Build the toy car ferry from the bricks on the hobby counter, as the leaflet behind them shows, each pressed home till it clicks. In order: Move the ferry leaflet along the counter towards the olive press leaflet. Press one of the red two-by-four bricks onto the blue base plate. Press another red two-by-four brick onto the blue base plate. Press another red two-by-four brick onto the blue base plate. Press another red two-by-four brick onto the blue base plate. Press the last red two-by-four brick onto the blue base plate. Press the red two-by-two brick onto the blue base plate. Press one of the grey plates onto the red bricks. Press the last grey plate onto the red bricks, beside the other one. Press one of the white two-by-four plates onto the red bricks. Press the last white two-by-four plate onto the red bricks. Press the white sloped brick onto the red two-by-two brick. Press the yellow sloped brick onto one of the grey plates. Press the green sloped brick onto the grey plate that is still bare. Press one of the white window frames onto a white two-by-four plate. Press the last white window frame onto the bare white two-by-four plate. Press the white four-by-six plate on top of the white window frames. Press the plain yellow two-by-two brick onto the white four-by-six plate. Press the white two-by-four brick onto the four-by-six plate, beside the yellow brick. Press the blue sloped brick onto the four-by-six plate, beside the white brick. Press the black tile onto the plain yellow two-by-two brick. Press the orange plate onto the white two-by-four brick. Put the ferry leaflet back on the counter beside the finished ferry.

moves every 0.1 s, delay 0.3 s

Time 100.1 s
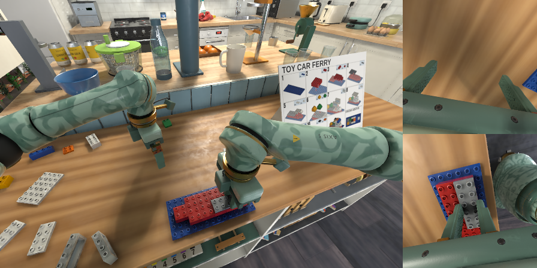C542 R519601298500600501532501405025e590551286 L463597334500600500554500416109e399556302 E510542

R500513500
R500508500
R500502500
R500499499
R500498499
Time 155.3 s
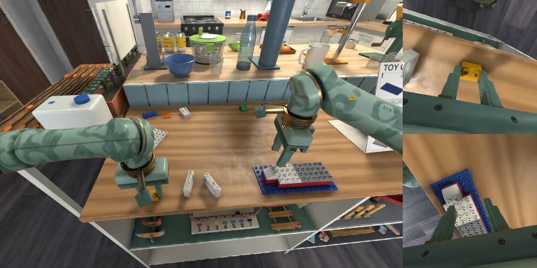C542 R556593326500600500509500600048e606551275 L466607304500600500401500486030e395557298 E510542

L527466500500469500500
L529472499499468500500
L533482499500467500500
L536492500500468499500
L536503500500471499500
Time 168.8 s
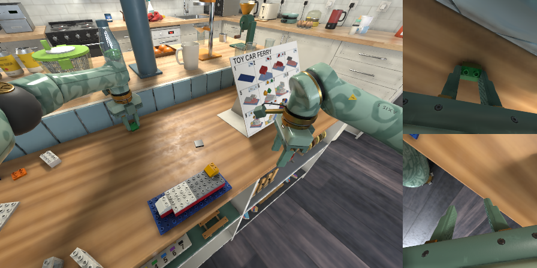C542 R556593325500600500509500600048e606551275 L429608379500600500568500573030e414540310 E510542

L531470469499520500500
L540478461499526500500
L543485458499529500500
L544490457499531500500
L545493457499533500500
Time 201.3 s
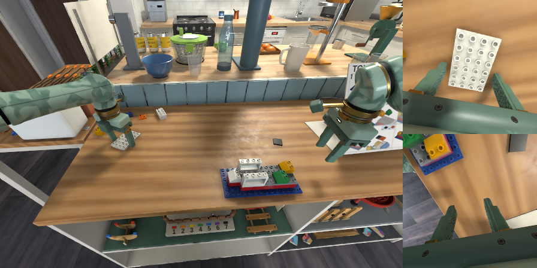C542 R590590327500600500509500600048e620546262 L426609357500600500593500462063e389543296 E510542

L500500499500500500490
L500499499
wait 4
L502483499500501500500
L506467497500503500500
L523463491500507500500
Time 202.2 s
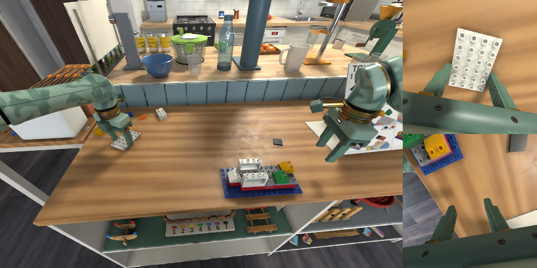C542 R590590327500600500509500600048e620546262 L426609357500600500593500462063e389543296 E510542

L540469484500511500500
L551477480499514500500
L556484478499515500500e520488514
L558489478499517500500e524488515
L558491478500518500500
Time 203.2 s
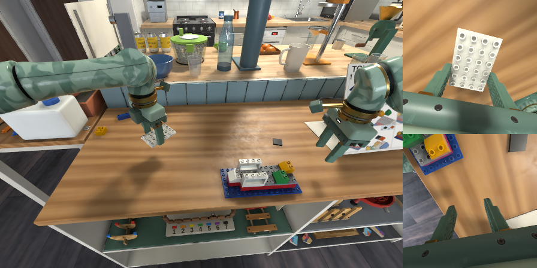C542 R590590327500600500509500600048e620546262 L469589341500600500567500425063e408531307 E510542

L558492478500519499500
L558492478500518500500
L557492478500517500500
L557494477500516499500
L557496478500515499500
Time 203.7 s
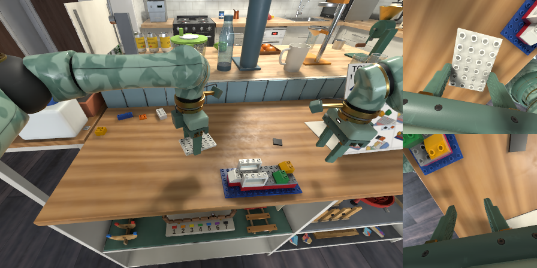C542 R590590327500600500509500600048e620546262 L500585330500600500536500407063e432529313 E510542

L553499480500512499500
L545503482501509499500
L531510488501505499500
L518515493
L507511497500501499500
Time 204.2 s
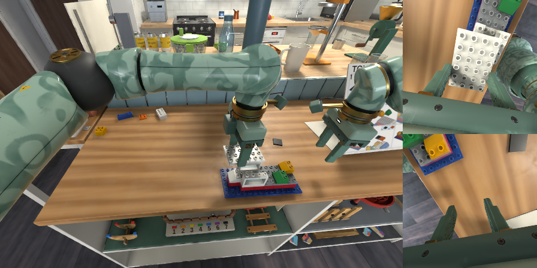C542 R590590327500600500509500600048e620546262 L529583318499600500510500400063e459529311 E510542

hold
hold
hold
hold
L499500501
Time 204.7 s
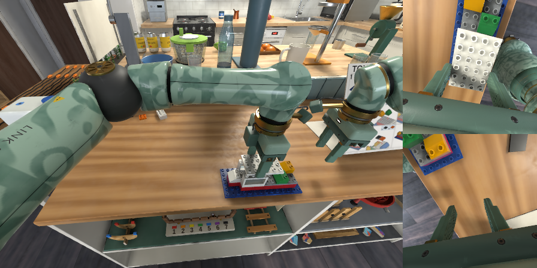C542 R590590327500600500509500600048e620546262 L536588315500600500506500400063e464532310 E510542

hold
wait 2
L499503499
L498506499500499500500
L499507500
L499505501
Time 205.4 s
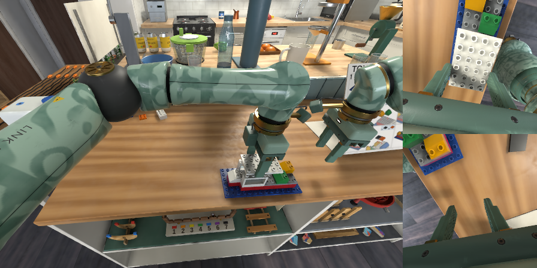C542 R590590327500600500509500600048e620546262 L536588316500600500506500400063e463532310 E510542

L499502500
L498500499
L499500498
L501501498
L502501499
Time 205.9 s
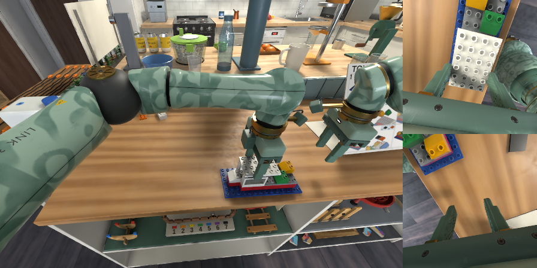C542 R590590327500600500509500600048e620546262 L535591316500600500507500400063e463534310 E510542

hold
hold
hold
L499500500
hold
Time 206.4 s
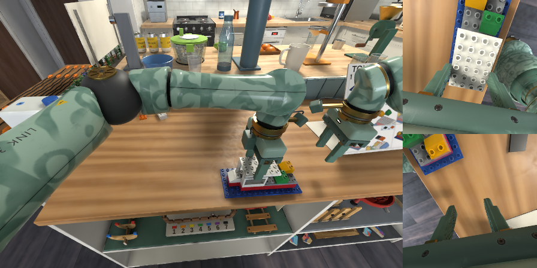C542 R590590327500600500509500600048e620546262 L535591316500600500507500400063e463534310 E510542

hold
L500504500
L500508500
L500512500
L500515500
L500514500
hold
L499507500
L499502500
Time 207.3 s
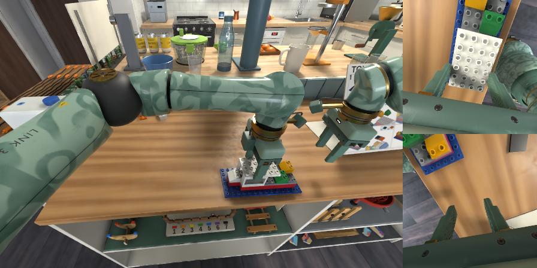C542 R590590328500600500509500600048e620547263 L536592316501600500507500400063e463535311 E510542

L500500500
L500498499
L500499499
L500499499500500501510
L499500499500500500508
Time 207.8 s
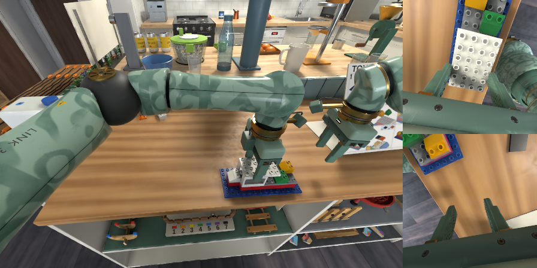C542 R590590327500600500509500600048e620546262 L535592316501600500507500400063e463534310 E510542

hold
hold
L500499500
hold
hold
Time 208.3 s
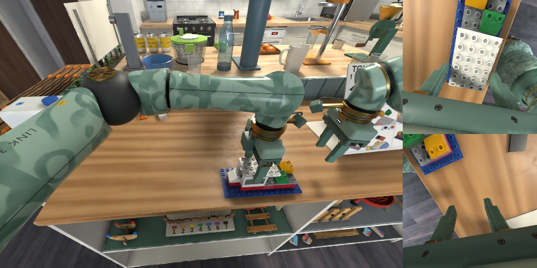C542 R590590327500600500509500600048e620546262 L535592316500600500507500400071e463534310 E510542

L500500499
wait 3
L498482500500497500500
L493466502500493500478
L476466509500485500500
L457477517500478500500
L445488522500472500500
L441497523499468500500
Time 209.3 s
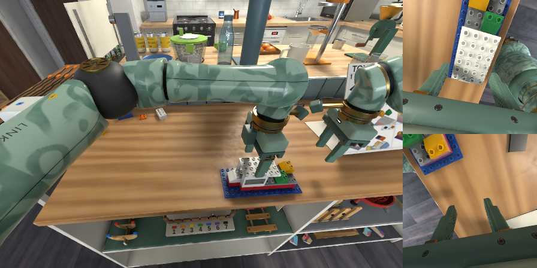C542 R590590327500600500509500600048e620546262 L533583316500600500514500401053e458527310 E510542

L441502523499464500500
L442504523499462501500
L445505522500462501500e455498494
L447505521500462500500
L449506520500462500500
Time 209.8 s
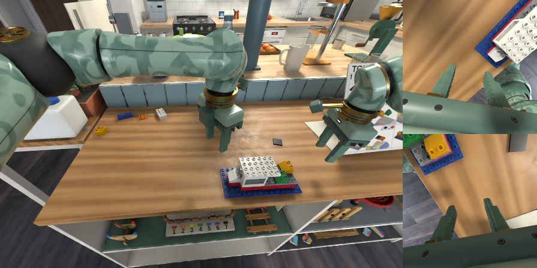C542 R590590327500600500509500600048e620546262 L504579328501600500565500424049e431520311 E510542

L450504520500462501500
L451504519500462501500
L451505519500462500500
L451505519500463500500
L451504519500463500500
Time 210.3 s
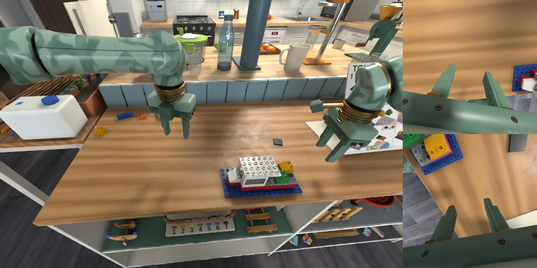C542 R590590327500600500509500600048e620546262 L477582340500600500599500485049e411519305 E510542

L452504519500463500500
L451504519500463500500
L449504520500463501500
L447505521500462501500
L445505521500463500500
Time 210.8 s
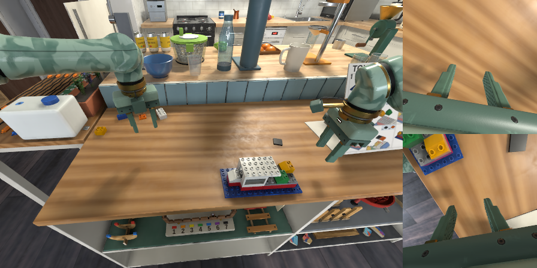C542 R590590327500600500509500600048e620546262 L451585350501600500585499553049e399520299 E510542

L444505522501465500500
L443507523501467501500e494513499
L443509522500469501500e499514503
L448511520500475501500e503516506
L456514518501481501500e505519508
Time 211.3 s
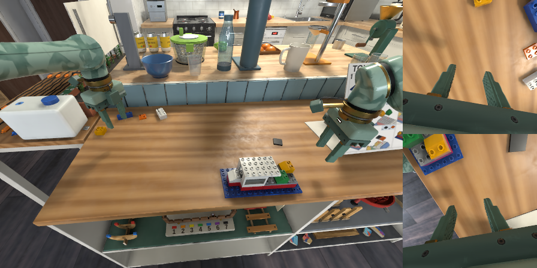C542 R590590327500600500509500600048e620546262 L422588363501600500532500595049e393524296 E510542

L470517513501489500500
L483518507
L493512503501500501500
hold
hold
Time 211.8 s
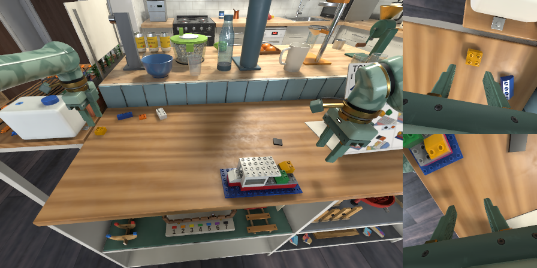C542 R590590327500600500509500600048e620546262 L399595372501600500496501600049e395533300 E510542

hold
L500500499
L500501500
L501507500
L502515500
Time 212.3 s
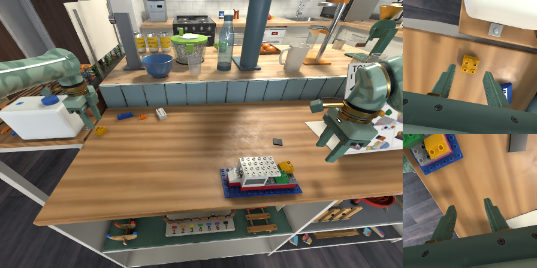C542 R590590327500600500509500600048e620546262 L398597372500600500496500600049e395533300 E510542

L501519499
L500518499500501500500
L500514499
L500509500500500500500
L500504500
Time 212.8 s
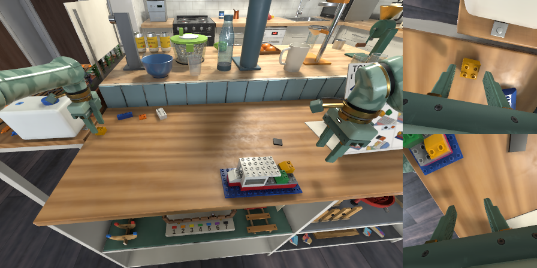C542 R590590327500600500509500600048e620546262 L398605372500600500497500600049e396537301 E510542

hold
L500499499
L500499499500500500460
L499500499500500500460
L500500500500500500460
L500499500500500500490
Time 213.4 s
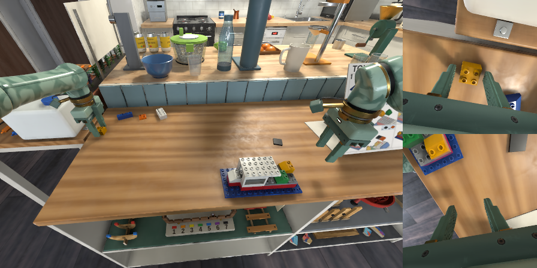C542 R590590327500600500509500600048e620546262 L399608372500600500497500600049e396538301 E510542

L500499499500500500490
L500500499500500500490
hold
hold
hold
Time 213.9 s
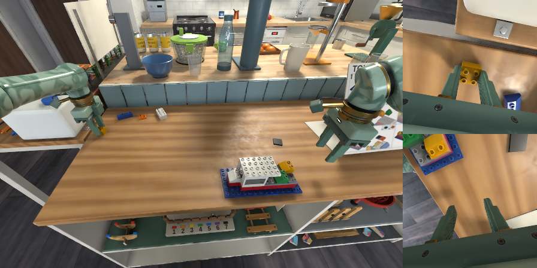C542 R590590327500600500509500600048e620546262 L398608372500600500497500600030e396538301 E510542

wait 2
L501483498500503500500
L506467496500508500500
L523464487500517500500
L539473477500525500500e485480486
L548482471499531500500
L552489469499535499500
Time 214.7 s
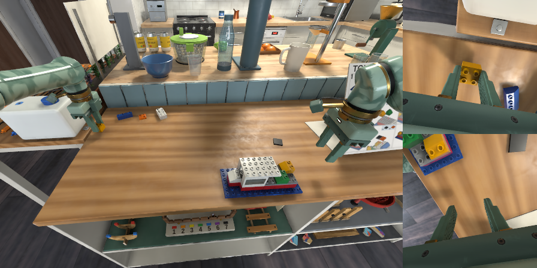C542 R590590327500600500509500600048e620546262 L401599371500600500505500600030e393533298 E510542

L552495470499537499500
L551496471499538500500
L550497470499538500500
L551498470499538500500
L552499469499537500500
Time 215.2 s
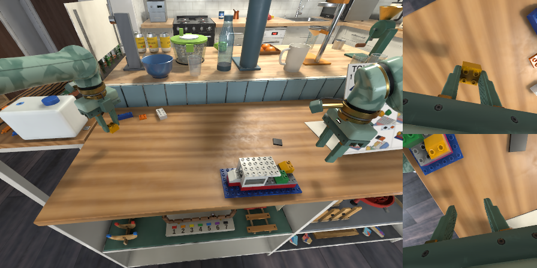C542 R590590327500600500509501600048e620546262 L426592356500600501562499579030e389529294 E510542

L553498469499535500500
L550498471499529499500
L545498474499523499500e521494513
L536499479499515499500
L526499484499508500500
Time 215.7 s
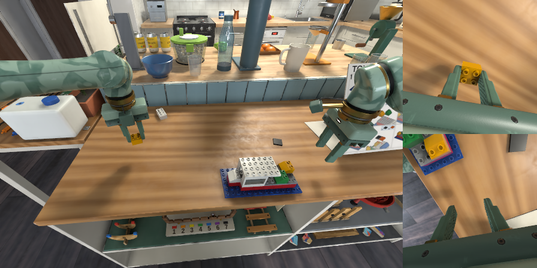C542 R590590327500600500509500600048e620546262 L453591340499600501597501524030e396528299 E510542

L514499491
hold
hold
hold
hold
